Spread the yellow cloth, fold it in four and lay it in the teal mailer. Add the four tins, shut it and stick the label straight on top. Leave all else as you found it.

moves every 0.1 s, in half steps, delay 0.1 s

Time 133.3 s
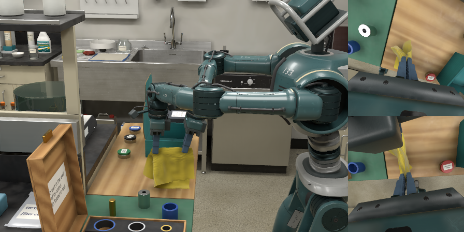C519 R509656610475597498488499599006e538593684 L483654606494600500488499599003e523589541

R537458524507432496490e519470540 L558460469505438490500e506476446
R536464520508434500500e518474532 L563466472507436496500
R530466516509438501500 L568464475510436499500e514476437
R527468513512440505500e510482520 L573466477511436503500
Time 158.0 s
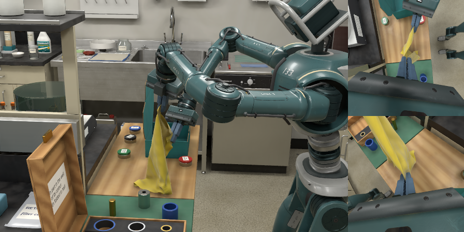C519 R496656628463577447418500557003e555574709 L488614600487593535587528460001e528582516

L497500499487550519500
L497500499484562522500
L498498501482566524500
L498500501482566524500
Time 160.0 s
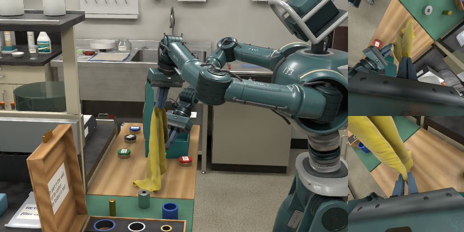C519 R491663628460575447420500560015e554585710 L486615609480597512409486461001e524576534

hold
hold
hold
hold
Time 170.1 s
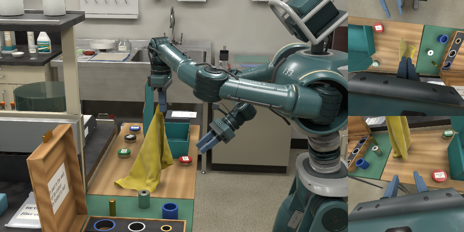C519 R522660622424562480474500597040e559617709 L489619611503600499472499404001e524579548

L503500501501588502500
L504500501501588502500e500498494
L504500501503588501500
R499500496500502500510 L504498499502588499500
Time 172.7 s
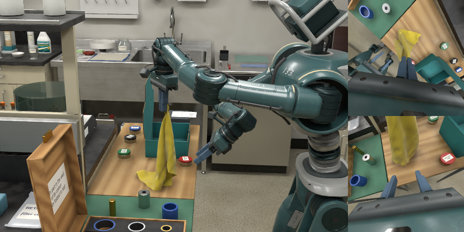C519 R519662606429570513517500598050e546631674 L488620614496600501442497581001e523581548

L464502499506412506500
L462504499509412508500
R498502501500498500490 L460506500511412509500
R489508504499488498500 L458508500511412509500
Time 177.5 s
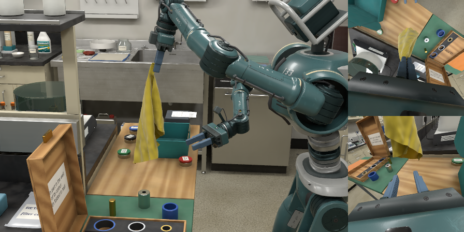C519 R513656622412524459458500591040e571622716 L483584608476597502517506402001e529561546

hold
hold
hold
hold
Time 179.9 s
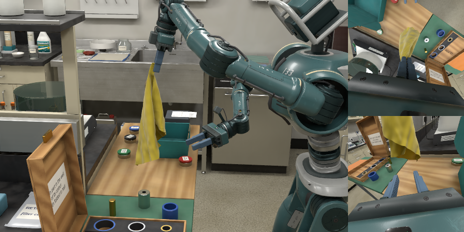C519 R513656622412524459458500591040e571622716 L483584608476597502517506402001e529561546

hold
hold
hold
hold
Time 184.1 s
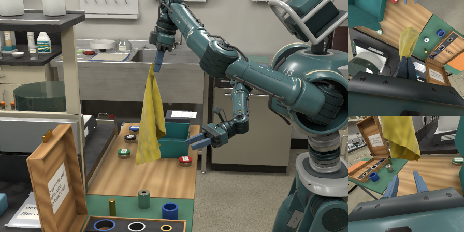C519 R512656621412523459459505591040e571623716 L483584608476597502517506402001e529561546

R455488485453508492500e490520482
R455488485451508492500e490522480
R455488483451506492500
R458488486455506491500
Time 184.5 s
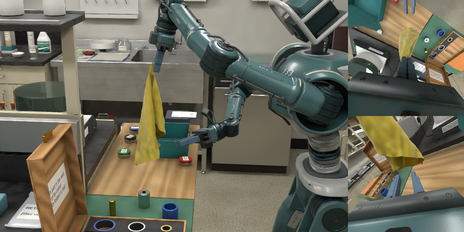C519 R502653618411514457465540585028e570627712 L483584608476597502517506402001e529561546

R463490489462506491500
R479494492475504495500
R493498498
hold
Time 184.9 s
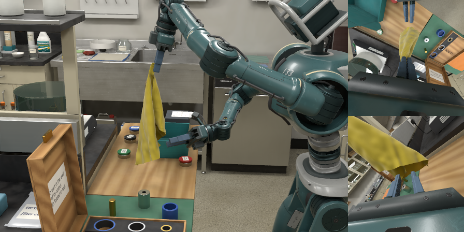C519 R494652615410507458472564571028e569633708 L483584608476597502517506402001e529561546

hold
R488500495
R476500491e481496487
R473500487
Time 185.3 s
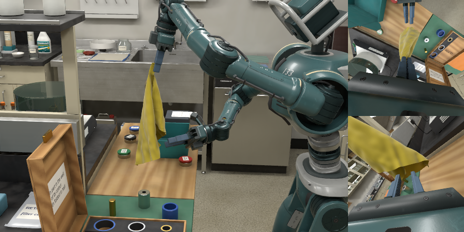C519 R492651614410507458472564571028e569633707 L483584608476597502517506402001e529561546

R473502487
R474502489
R473500487
R471500488502500499500
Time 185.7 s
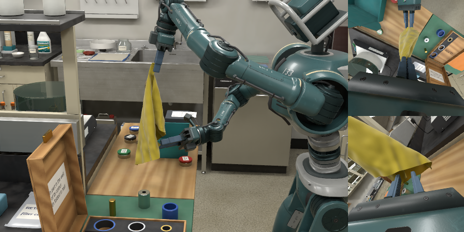C519 R486652611410507458472564571028e565633704 L483584608476597502517506402001e529561546

R474502489
R486502494
hold
hold
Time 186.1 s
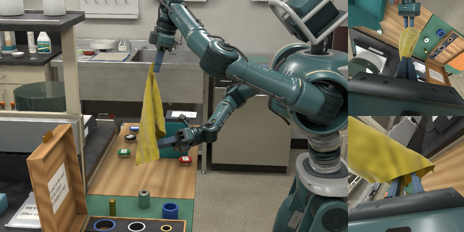C519 R482652609410507458472564572028e562633700 L483584608476597502517506402001e529561546

R500500500500500500472
hold
hold
hold
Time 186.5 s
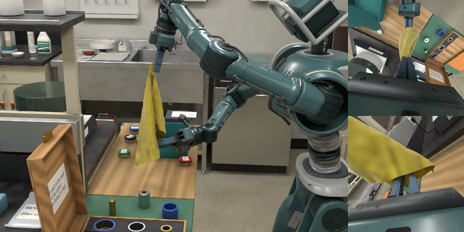C519 R482652609410507458472564572012e562633700 L483584608476597502517506402001e529561546

hold
hold
hold
hold
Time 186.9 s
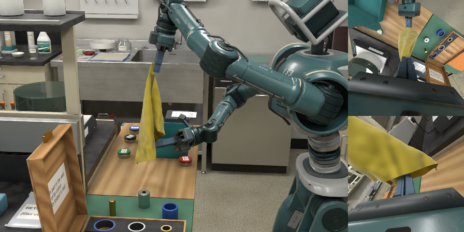C519 R482652609410507458472564572002e562633700 L483584608476597502517506402001e529561546

hold
hold
hold
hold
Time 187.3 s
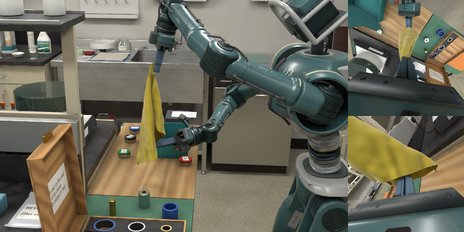C519 R482652609410507458472564572002e562633700 L483584608476597502517506402001e529561546

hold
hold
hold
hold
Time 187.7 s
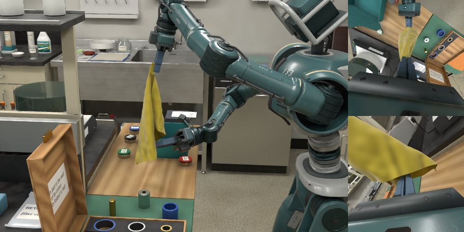C519 R482652609410507458472564572002e562633700 L483584608476597502517506402001e529561546

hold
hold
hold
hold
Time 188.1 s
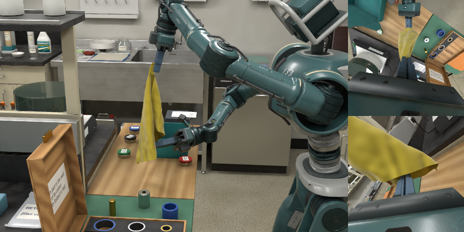C519 R482652609410507458472564572002e562633700 L483584608476597502517506402001e529561546

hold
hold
R518492476507498489500e477478495 L494504506498502501500
R538486448516498478500e457462484 L487510512498506501500
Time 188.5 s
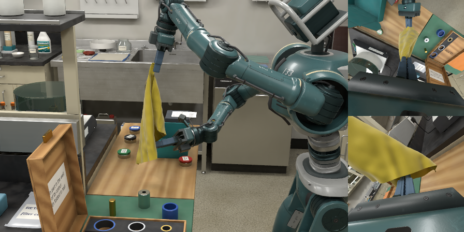C519 R482652609410509458473564572002e562633700 L483584608476597502516506402001e529561546

R547482437522496470500e447456471 L482514516498508501500
R552482438523494468500e444452463 L479516515498510501500
R559478446528494462500e443442457 L474522518500512500500
R567474458532494454500e441426453 L469530520503512501500
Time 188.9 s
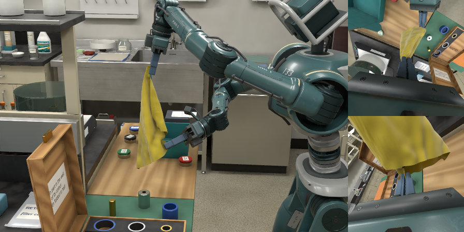C519 R493648596416535459483555582002e551624695 L479587612476597502509505401001e528562551

R572470475536492449500 L463540524503512501500
R577468497538492448500 L463546528503512501500
R577464518533492452500 L473544534505512503500
R572462536529494458500 L485540534506512505500
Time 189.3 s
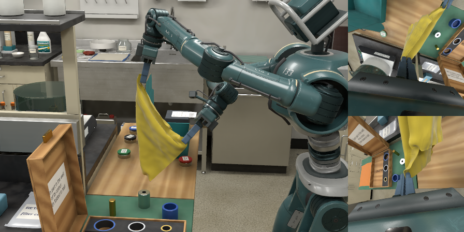C519 R509641593438572470494534594002e540607686 L471596617476597506500506400001e528567557

R564460549523496466500 L496534535506510505500
R557462556519498473500e505454524 L501530535505508503500
R553464561518498476500 L503530537505508503500
R551464562518498476500 L504530534505506503500
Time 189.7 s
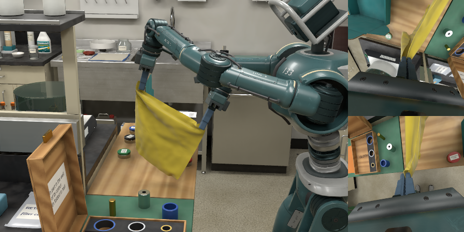C519 R523632604458589482496518598002e539596688 L470604625474596512493510401001e527571560

R548462560516498476500 L503530530505506503500
R541462558514500479500 L502528527504506501500
R533464553514500479500e518452530 L498528520
R524466549513498481500e522446529 L494526514501502497500
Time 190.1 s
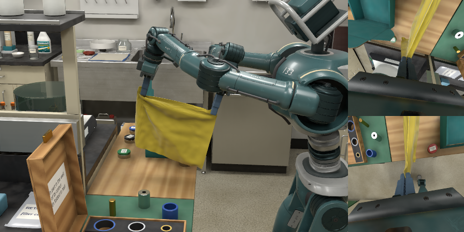C519 R533624617474596493496506600002e542589694 L471611632474595516488513402001e526575562

R521466546511498482500e523454528 L490524507501502496500
R519470540510498484500e524454524 L489522504501500496500
R513482523505500490500 L490514501
R508494506
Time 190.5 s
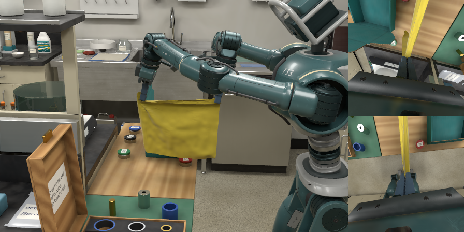C519 R537616627484599501495498600002e548577700 L470616634479596516488514402001e527578567

R506500498501500496500
R506502498
hold
hold
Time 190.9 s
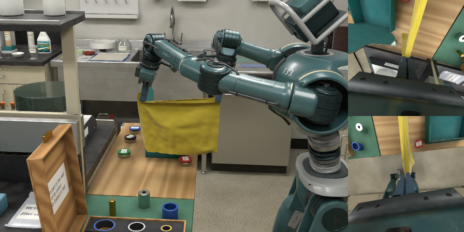C519 R537616627485599502495498600002e548576701 L470616634479596516488514402001e527579567

hold
hold
hold
hold
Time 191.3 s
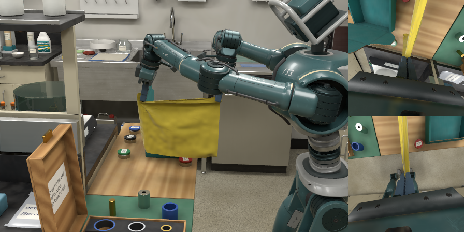C519 R537616627485599502495498600002e548576701 L470616634479596516488514402001e527579567

hold
hold
hold
hold
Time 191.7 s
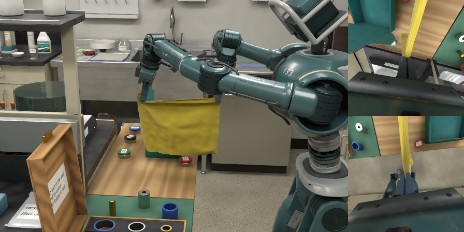C519 R537616627485599502495498600002e548576701 L470616634479596516488514402001e527579567

hold
hold
hold
hold
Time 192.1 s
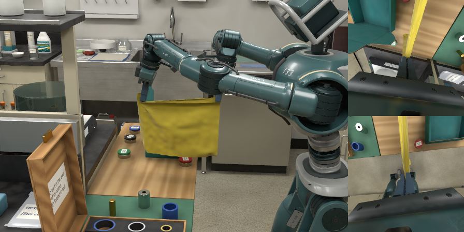C519 R537616627485599502495498600002e548576701 L470616634479596516488514402001e527579567

hold
hold
hold
hold
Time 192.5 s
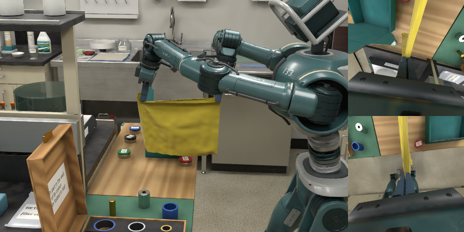C519 R537616627485599502495498600002e548576701 L470616634479596516488514402001e527579567

B503499500
B514497500
B529495500
B540493500
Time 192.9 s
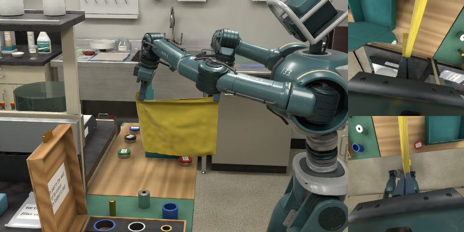C519 R534616628484599502495497600002e546576701 L467616635478596516488514402001e525579568

B543492500
B537494500
B522496500
hold
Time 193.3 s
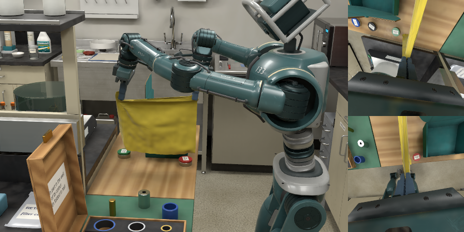C519 R515616633485599501495498600002e529576706 L449617640479596516488514402001e508579572

hold
R510500497
hold
hold
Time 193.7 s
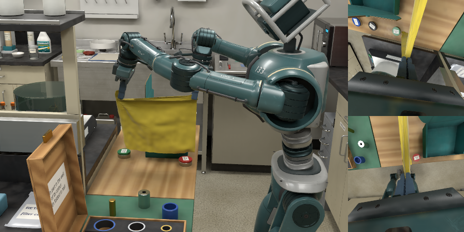C519 R516616633484599502495498600002e527576707 L450616640478596516488514402001e506579573

hold
hold
hold
hold
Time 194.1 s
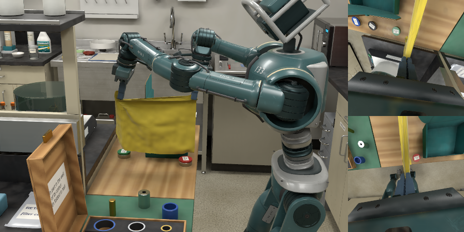C519 R516616633485599502495498600002e527576707 L449616640479596516488514402001e506579573

R500500500500500500500 L500500500500500500500
hold
hold
hold
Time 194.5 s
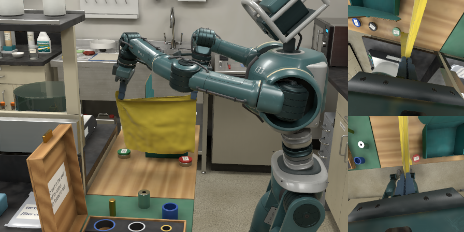C519 R516616634484599502495497600002e527576707 L450616640479597516488514402001e506579573

hold
hold
hold
hold
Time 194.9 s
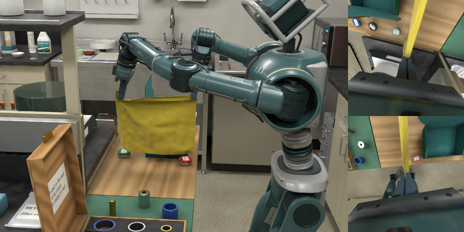C519 R516616634484599502495497600002e527576707 L450617640479597516488514402001e506579573

hold
hold
hold
hold
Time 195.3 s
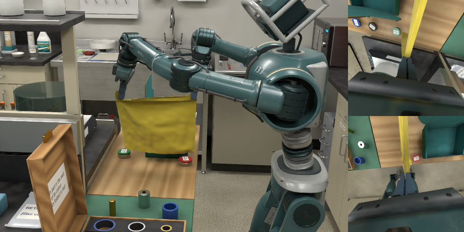C519 R516616634484599502495497600002e527576707 L450617640479597516488514402001e506579573

hold
hold
hold
R497526497 L497520497
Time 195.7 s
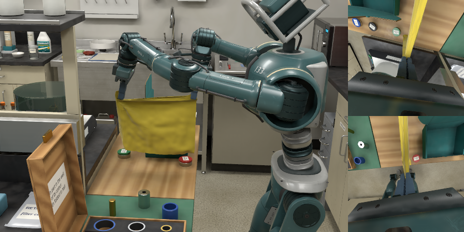C519 R516616634484599502495497600002e527576707 L450617640479597516488514402001e506579573

R494552495 L498542494
R492562494 L498554492
R491562492500502500500 L499556490503500501500
R494562487502502499500 L500558485
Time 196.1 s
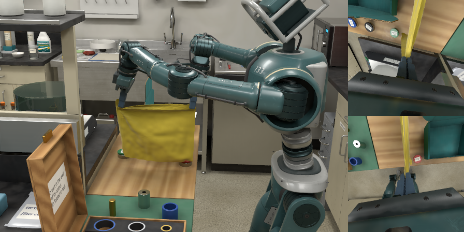C519 R514626633485599502495497600002e526581707 L450626639479596516488514402001e505583570

R494560481 L500558481502502499500
R494558475503502501500 L500556475504502499500
R495554470 L499552469e493526456
R495548464503500501500 L497548463502500499500e496522453
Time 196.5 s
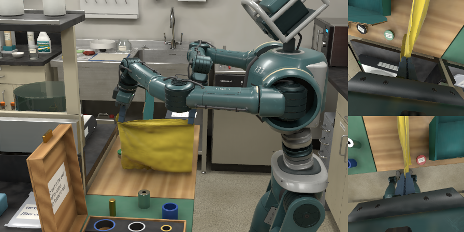C519 R513639628484599504496495600002e523587703 L450638634479596519487516402001e503591563

R496546459504500501500 L498546461504500499500e495526456
R495544458 L498544459e498528454
R495542456502500499500 L496542455502502499500e499526456
R496542455502500499500 L496542455502502499500e501524456
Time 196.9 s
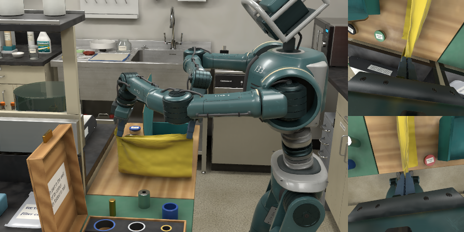C519 R512649619484599506496493600002e518592693 L449648625479596520487518402001e502597553

R495540456503500501500 L495542456e503520457
R495540456503502501500 L497542457502500499500
R496542455 L497540457
R495540456502500499500 L496540455503500501500
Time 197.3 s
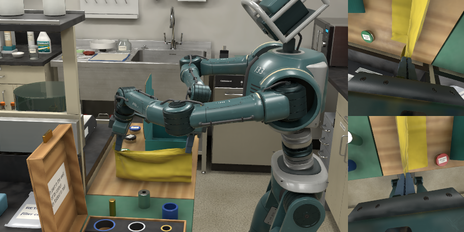C519 R511658609484598509497491600002e515598681 L448658616480595522487519403001e503602543

R495540456 L496542455504500501500
R495542456503500501500 L496542455
R497542457503500501500e498516446 L495540456502502499500
R496540455503500501500 L496540455502502499500
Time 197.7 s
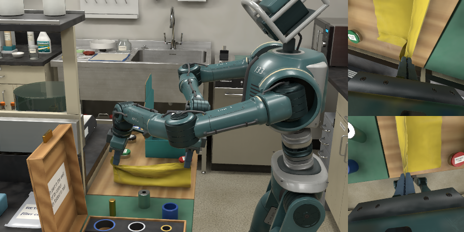C519 R510668599484598510497489599002e513603670 L447667605479595524486521403001e505607534

R495540456503500501500 L496540455
R494540454504500501500 L496540455504500499500
R496538453 L496538453
R496534455503502501500 L496534453504502501500
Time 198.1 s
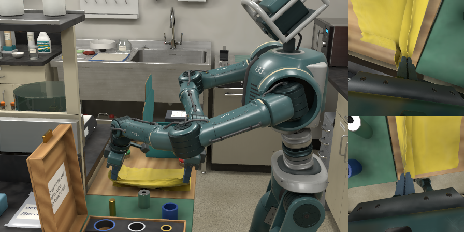C519 R509677589483598513497486599002e514608658 L447676595480595526486523404001e508612528

R495530458504502501500 L497532457504502501500e512508471
R496526461506500500500 L497526463504500501500
R497520470504500501526 L497520470504500499526
R497510484 L498512482
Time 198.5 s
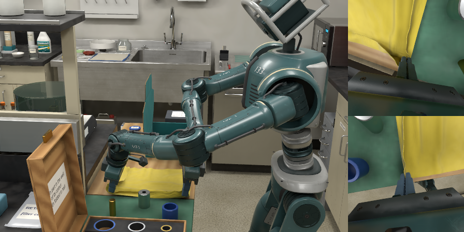C519 R509683580483597517497483598002e517612646 L446683586480594529485526405001e511614521

R499504496
R500500500500500500500
hold
hold
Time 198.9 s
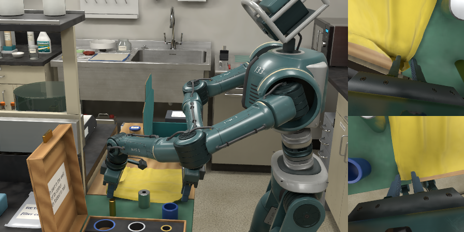C519 R508684579483597517498482598028e518613643 L446684585481594529485527405027e511615520

R500500500
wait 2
R507496496 L494494495501502502500
R512488492501500497500 L489484491501502504500
R508474493 L491470492
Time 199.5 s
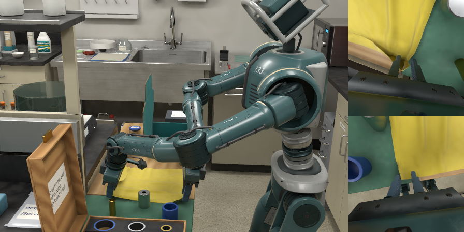C519 R509683578483597517498482598028e518613643 L445683584480593530484527405027e511615520

R502458499 L497458499
R502442512e487466519 L501442510
R497436524499496498522e484460528 L503436518500504500522
R473460542500474494500e483468552 L512458513494524502500
